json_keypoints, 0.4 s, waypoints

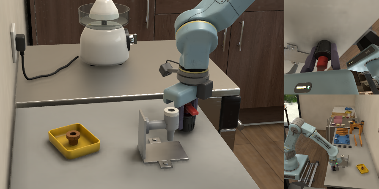R 511 -110 23, 0 1 -100, -80 -61 0, 37. Camera 820 789 495, -20 -89 -41, -98 20 3
{"arm": {"points": [511.0, -110.7, 142.9, 533.2, -92.8, 23.0, 488.2, -127.0, 22.9]}}

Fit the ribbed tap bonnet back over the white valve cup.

{"arm": {"points": [545.0, -62.7, 245.7, 551.6, -54.3, 125.8, 538.5, -69.4, 125.6]}}
